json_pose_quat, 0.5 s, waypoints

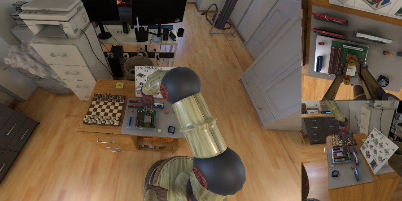R 493 313 110, 0 0 -100, 36 -93 0, 24. Camera 47 210 964, 54 10 -84, 18 -98 0
{"arm": {"position": [0.493, 0.313, 0.110], "rotation": [0.002, 0.983, 0.183, 0.001], "gripper": 0.024}}

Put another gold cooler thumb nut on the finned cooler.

{"arm": {"position": [0.493, 0.314, 0.107], "rotation": [-0.001, 0.983, 0.184, 0.001], "gripper": 0.015}}
